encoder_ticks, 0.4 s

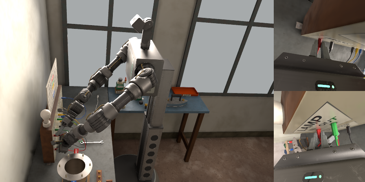R joints 47 -16 -72 49 -11 -35 107, 598 244 208, 57 53 -64, 0 -77 -64, 12. L joints 63 35 -118 71 -6 -6 129, 599 255 84, 46 -37 -81, -1 -91 41, 12. Torso joints 942. Base. Camera 403 1463 1317, -20 -83 -52, -98 16 12
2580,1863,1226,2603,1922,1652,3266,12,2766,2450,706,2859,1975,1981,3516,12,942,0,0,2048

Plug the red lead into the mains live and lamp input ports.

2571,1878,1221,2643,1930,1634,3267,22,2780,2460,686,2890,1987,1962,3524,22,941,1,0,2047
